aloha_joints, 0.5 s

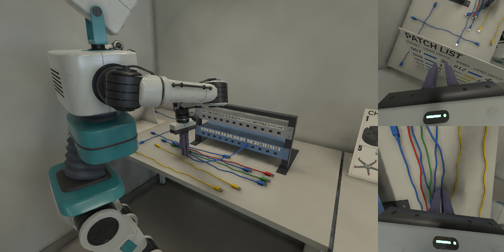R joints 81 6 -107 85 -98 77 -8, 420 0 14, 0 -9 -100, -100 0 0, 4. L joints 138 91 -121 88 -77 93 135, 414 525 269, 24 -24 -94, -70 -71 0, 23. Torso joints 348. Base. Camera -152 -754 530, 58 73 -36, 78 -62 0
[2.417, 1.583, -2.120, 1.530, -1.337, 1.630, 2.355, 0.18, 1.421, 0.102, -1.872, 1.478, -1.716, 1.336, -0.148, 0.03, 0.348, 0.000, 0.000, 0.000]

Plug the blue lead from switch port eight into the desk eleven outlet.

[2.417, 1.583, -2.120, 1.529, -1.337, 1.630, 2.354, 0.18, 1.528, 0.180, -1.836, 1.664, -1.632, 1.485, 0.049, 0.00, 0.348, 0.000, 0.000, 0.000]
